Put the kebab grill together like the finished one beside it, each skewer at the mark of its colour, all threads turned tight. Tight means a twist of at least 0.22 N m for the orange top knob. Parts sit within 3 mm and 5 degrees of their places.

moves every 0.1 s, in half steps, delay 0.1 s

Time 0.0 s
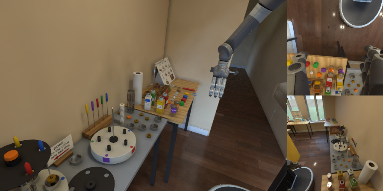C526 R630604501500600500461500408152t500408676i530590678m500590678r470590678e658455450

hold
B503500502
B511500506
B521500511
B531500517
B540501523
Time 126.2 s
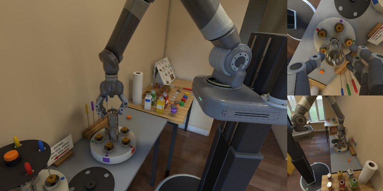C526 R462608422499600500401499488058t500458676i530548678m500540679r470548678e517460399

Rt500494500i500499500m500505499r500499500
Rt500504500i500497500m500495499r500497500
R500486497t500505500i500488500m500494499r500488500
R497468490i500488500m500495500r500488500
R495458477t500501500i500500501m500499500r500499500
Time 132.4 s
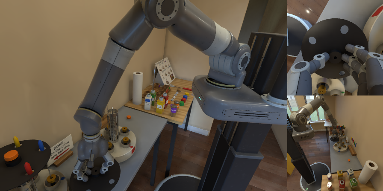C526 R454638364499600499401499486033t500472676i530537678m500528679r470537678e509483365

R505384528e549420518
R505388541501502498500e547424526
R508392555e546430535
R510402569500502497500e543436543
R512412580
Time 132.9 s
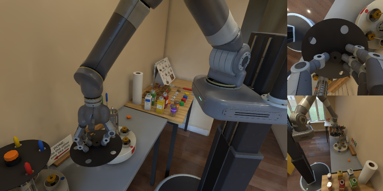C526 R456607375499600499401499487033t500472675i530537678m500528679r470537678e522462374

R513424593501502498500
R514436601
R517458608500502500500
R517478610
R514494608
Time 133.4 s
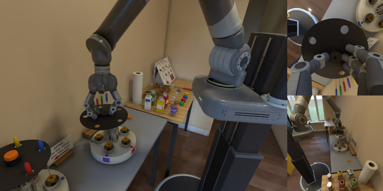C526 R460590402498600499401498489033t500472675i530537678m500528679r470537678e529451389

R512504597
R511510571
R508510547
R504504522
R501500506502502501500
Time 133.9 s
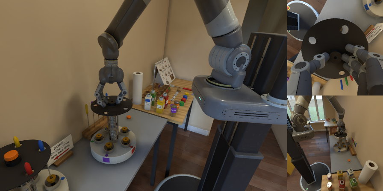C526 R463592422499600499401499489033t500472675i530537678m500528679r470537678e527452397

hold
hold
R498506499
R500516497e487510491
R500520497
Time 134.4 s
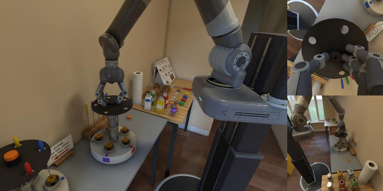C526 R462593422498600499401498490033t500472675i530537678m500528679r470537678e526452396

R501520498
R500522500
R499526502500498500500
R500526500
R500520500
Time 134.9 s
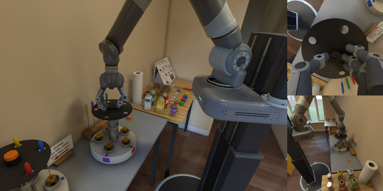C526 R462600422499600499401499489033t500472675i530537678m500528679r470537678e521456396

R502510501
hold
Rt500499501m500498500
Rm500496499
Rm500496499
Rt500501500m500498500
R500502500t500501499i500501500m500501500r500501500
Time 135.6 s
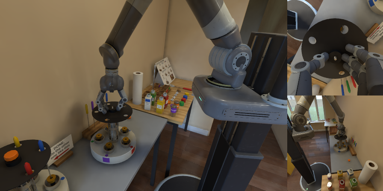C526 R462602422499600499401499489036t500470676i530537678m500530679r470537678e521456397

Rt500499499i500503500m500502500r500503500
Rt500497499i500504500m500503499r500504500
Rt500496500i500505500m500504500r500505500
Rt500491500i500502500m500507499r500502500
Rt500490500i500499500r500499500
Rt500490500i500496500r500496500
R500498500t500499500m500497500
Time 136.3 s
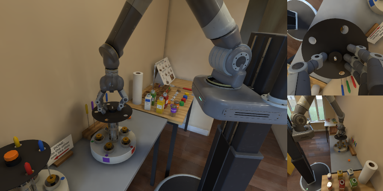C526 R462602422499600499401498489051t500462675i530540678m500536678r470540678e521457397

R501486506t500504500i500495500r500495500
R504472515t500504500i500495500r500495500
R510462541500498500500t500504500i500495500r500495500
R514456566500496500500t500506499m500496500
R517464586498490499500t500502500m500499500
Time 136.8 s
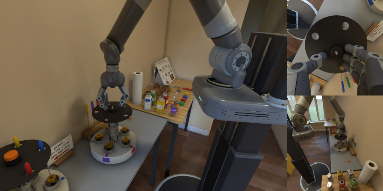C526 R464595428498600499401498488045t500464676i530533678m500533678r470533678e525452401

R519482597500482497500t500507498i500496499m500496499r500496499
R521508606501476498500t500499501i500500501m500502500r500500501
R521532608501472498500i500501500m500502500r500501500
R521550608501470498500e469534568
R521562606502470501500e467542574
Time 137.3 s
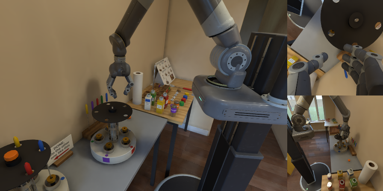C526 R469597457500600499406500467042t500466676i530532678m500532678r470532678e522456418

R520574600502472501500e468548580
R520582593502474501500
R516594580502480501500
R515602569502486501500
R511610557502492501500
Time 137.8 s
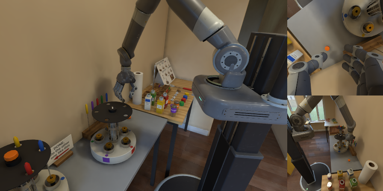C526 R475620482501600499416500445043t500466676i530533678m500532678r470533678e513473441

R510614549502496501500
R508610540
R506600533
R505576523e488564531
R502550514e493542517
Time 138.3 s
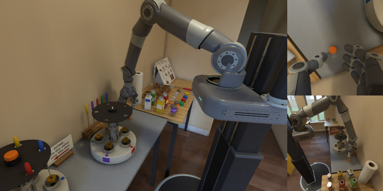C526 R477649495501600499418501443043t500466676i530533678m500532678r470533678e507496456

R501524506e499518509
Re499504502
hold
hold
R498512499
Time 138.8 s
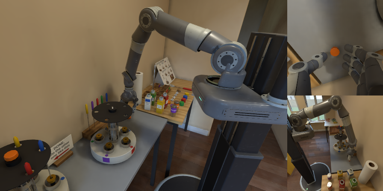C526 R478654496500600500418500443043t500466676i530533678m500532678r470533678e507499457

R497526500499500502500
R499534502
R499534502
R500528500
R500518500
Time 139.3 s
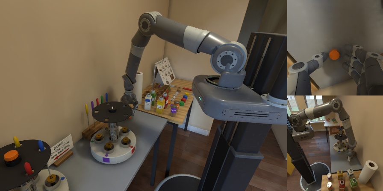C526 R477662496500600499418500443043t500466676i530533678m500532678r470533678e506506460

R500510500
hold
hold
hold
Rt500508500m500492500
hold
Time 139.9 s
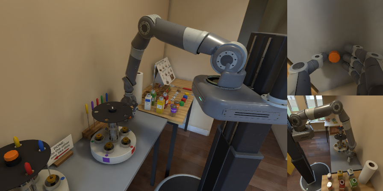C526 R477664496500600499418499443041t500467676i530533678m500531678r470533678e506507460

hold
Rt500503500
Rt500503499m500496500
Rt500504499m500495500
Rt500506499m500493500
Rm500492499
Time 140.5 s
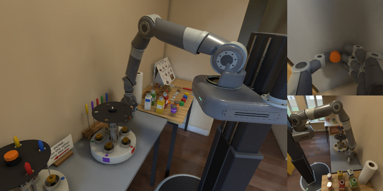C526 R477664496500600499418499443030t500472676i530533678m500526679r470533678e506507460

Rt500507498m500490498
Rm500489496
hold
hold
R499482494
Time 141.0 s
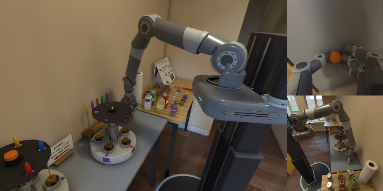C526 R477664496500600499418499443029t500473676i530533678m500525679r470533678e506507460

R498460489
R495430479502498501500
R496410468500496500500
R492396460500492500500
R491390454500490500500e516408440
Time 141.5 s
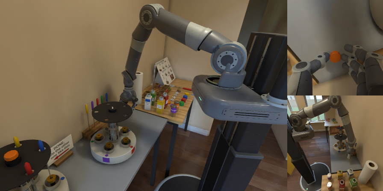C526 R476647490499600500419499441029t500473676i530533678m500525679r470533678e509488452

R489388450498484499500
R488390445498478499500
R488394440498470499500
R488398435500462500500
R484402425500452500500
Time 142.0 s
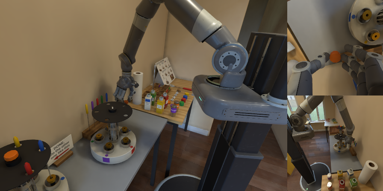C526 R473616475498600500434498425029t500473676i530533678m500525679r470533678e519464436

R482408418498444499500
R479418412497440500500
R478430403497436500500
R478446393499434502500
R477464388497436500500e519480462
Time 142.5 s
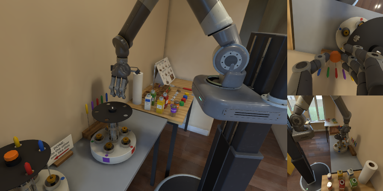C526 R468593451497600498485497401029t500473676i530533678m500525679r470533678e532450425

R476482389497448500500
R477498398497462500500
R483508424497478500500
R490510451500492500500
R495506477500498500500
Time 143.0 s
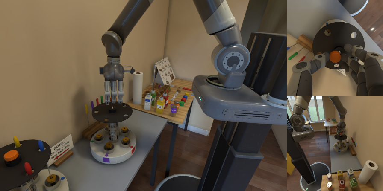C526 R462591425497600496522496403029t500473676i530533678m500525679r470533678e531449417

hold
hold
R502500501
hold
R502506501
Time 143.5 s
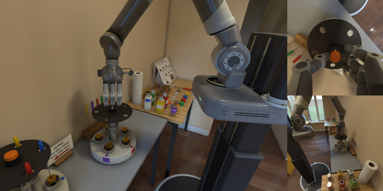C526 R462592423497600496523496403029t500473676i530533678m500525679r470533678e530450417

R503514502
R502516501
R500514500
R500514500
R502514501
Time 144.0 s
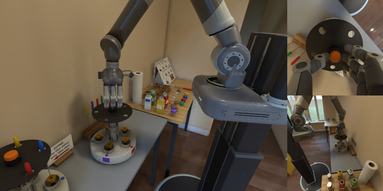C526 R462595423497600495523496403029t500473676i530533678m500525679r470533678e528451418

R502510501
hold
Rt500499500m500498499
Rm500497499
R502500501500504500500m500495498
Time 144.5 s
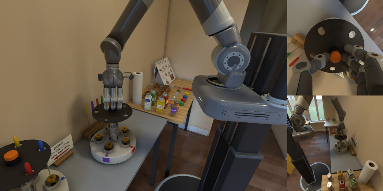C526 R463597423497600495523496403031t500473676i530533678m500527678r470533678e527452418

R502500501500522500500m500493498
R502500501500544500500t500501500m500492497
R500500500500562500500t500502500m500491497
R499500502500572500500
R498498503500576500500
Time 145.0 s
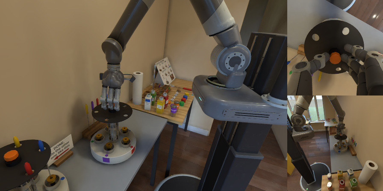C526 R463597422496600497478496403029t500473676i530533678m500525678r470533678e527451413

R498498503500576500500e496500460
R498500503500566500500t500501500m500498501
R498500503500554500500m500496501
R499500504500532500500t500501499m500495501
Rm500491499
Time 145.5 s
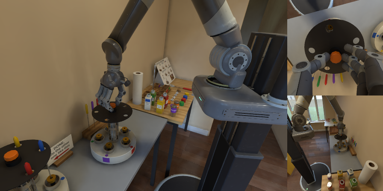C526 R463597422495600499431495428031t500473676i530533678m500528680r470533678e527451406

Rm500489497
Rm500489496
Rm500492498
Rm500498500
R503498502501496498500t500499500i500501500m500502501r500501500
R502498501501472498500t500498500i500503500m500503500r500503500
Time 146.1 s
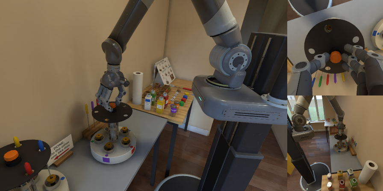C526 R463597423495600499431496428032t500473675i530533678m500528680r470533678e526451405

R500500500500444500500t500496500i500504500m500503499r500504500
R499500502501426498500t500496500m500503499
R499498502501414498500t500494500i500501500m500506499r500501500
R498498499501408498500i500497500r500497500
R498498499501408498500i500496500m500502499r500496500
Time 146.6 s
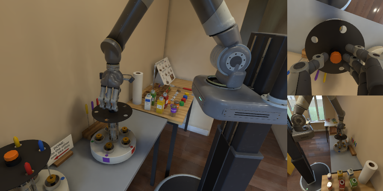C526 R463597423498600498497498400043t500467676i530536678m500534679r470536678e527452414

R498498499501410498500m500499499
R498500499503412500500e499502519
R498500499503420500500
R498498499503436500500
R500498500500464500500
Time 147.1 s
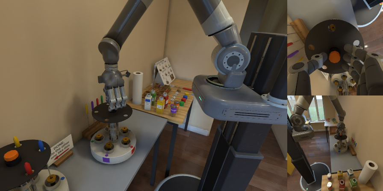C526 R462596422500600499569499427044t500466676i530533678m500533678r470533678e527452420

R500500500
R500502500500500500500
R500500500m500499500
Rt500504500i500496500m500495500r500496500
Rt500506500i500494500m500493500r500494500
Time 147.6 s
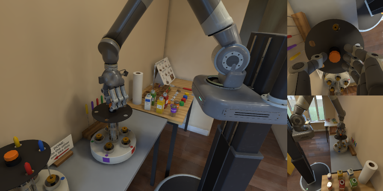C526 R462596422500600499572499431043t500466676i530532678m500532678r470532678e527452420

Rt500507499i500497500m500496499r500497500
Rt500502500i500498500m500497500r500498500
Rt500504500i500496500m500495500r500496500
Rt500499500
Ri500496500m500496500r500496500
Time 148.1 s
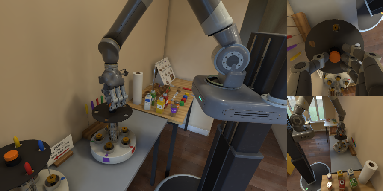C526 R462596423500600499572499431031t500471676i530526678m500525678r470526678e527452420

Rt500506499m500497499
Rt500518494i500494498m500492497r500494498
Rt500528489i500489496m500487495r500489496
R501500498500506500500t500527489i500489496m500485495r500489496
R502500497500532500500i500491497m500482494r500491497
R505500496500564500500t500521491i500496499m500480494r500496499
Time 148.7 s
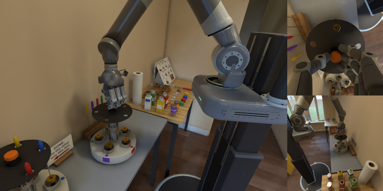C526 R462597423500600499568499427027t500477674i530514674m500527678r470514674e526452420

R505500493501588498500t500517494i500500501m500482496r500500501
R505500493501602498500t500514495i500503502m500485496r500503502
R503500495500606500500t500512496i500504502m500486497r500504502e497498456
R502500494500608500500t500510497i500505501m500487497r500505501
R501500496501608498500t500507498i500504501m500489497r500504501
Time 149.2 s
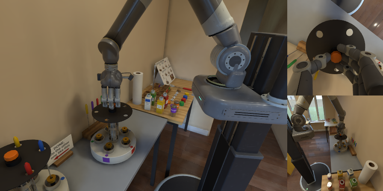C526 R463597423500600499485499401028t500476675i530515675m500528679r470515675e525452410

R500500497501608498500t500506498i500504501r500504501
R500500497501608498500m500488497
R498500499501606498500
R500502500500606500500t500508497
R499500502500608500500t500509497i500499500m500487497r500499500e495510455
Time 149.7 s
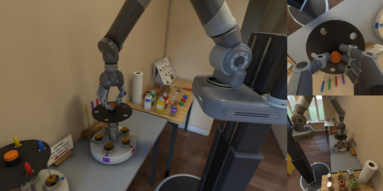C526 R463597422500600499407500464028t500475675i530519676m500527679r470519676e524453400

R499500502501606498500t500511497
R500502503501606498500i500498500m500486496r500498500
R500502503501608498500
R502500504501606498500t500510497m500487497
R502502504501606498500t500508497i500501500m500489497r500501500
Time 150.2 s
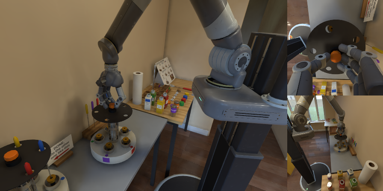C526 R462597422500600499422501562028t500475675i530517676m500527679r470517676e522457387

R502502504500606500500t500506498i500502500m500490497r500502500
R504502505500606500500t500504499i500503501m500491498r500503501e490526449
R504502505500608497500
R503502502500608497500t500508498i500501500m500490497r500501500
R503502502501606498500t500509497m500490497
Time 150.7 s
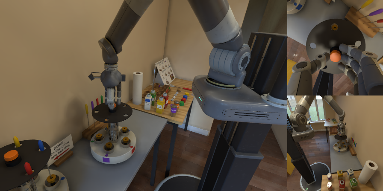C526 R462596422500600499515501599029t500473676i530520677m500526679r470520677e520464373

R503502502501606498500
R503502502501606498500
R503502502500608500500t500510497i500499500m500490497r500499500
R506502502500604500500m500489497e490552449
R506502502500592497500t500511497
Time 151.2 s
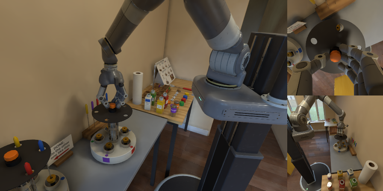C526 R462597422499600499593501538028t500474676i530519677m500526679r470519677e518476359

R504502501500576497500i500499500
R504502501498544499500t500510497m500490497
hold
Rt500508497i500501500m500491497r500501500
Rt500507498m500491498
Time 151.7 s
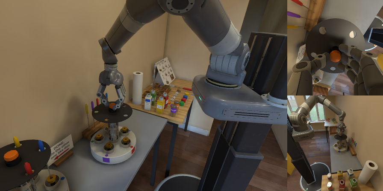C526 R462597422500600499600500492029t500474676i530519677m500526679r470519677e517481355

Rt500505498m500494498
Rt500502499i500499500m500498499
Rt500499500i500500499m500501500
Rt500498500i500502500m500502500r500502500
Rt500498500i500504500m500504500r500503500
Rt500497500i500505501m500505500r500505500
Rt500493500i500510501m500506500r500510501
Rt500493499i500510501r500509501
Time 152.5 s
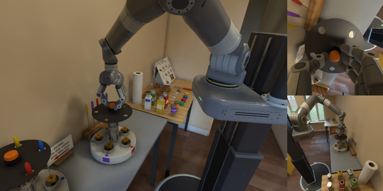C526 R462597422500600499600500493039t500468676i530524677m500531679r470525677e517481355

Rt500496499i500508501m500502499r500507501
Rt500499500r500504501
R500500500500494500500
R500500500502468501500
R500500500502436501500t500501500
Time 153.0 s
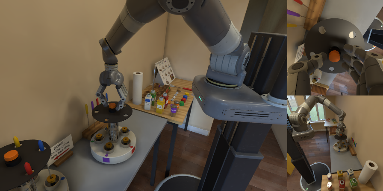C526 R462597422500600499600500504045t500465676i530532678m500533678r470532678e517480356

R502500501500410500500
R499500502500396500500
R499498502500392500500
R500498500500392500500
R501498498499392502500
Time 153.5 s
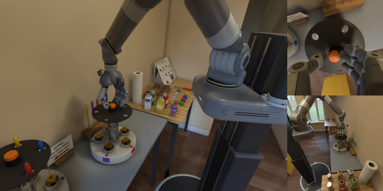C526 R462597422500600499552500585045t500465676i530532678m500533678r470532678e519467369

R500500500499390502500
R502500501500390500500e508472547
R500498500500392500500
R501498498499392502500
R500500500499392502500
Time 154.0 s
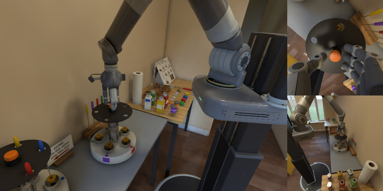C526 R462597422500600499450501587045t500465676i530532678m500533678r470532678e522459384

R500500503500392500500
R500500500500390500500
R500500500499390502500e505486541
R502498501499392502500
R500498500500392500500
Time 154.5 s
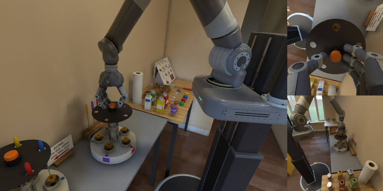C526 R463597422500600499400500498045t500465676i530532678m500533678r470532678e523454397

R500500500500392500500
R500500500500392500500
R500500500499392502500
R500500500499390502500
R500500500500390500500
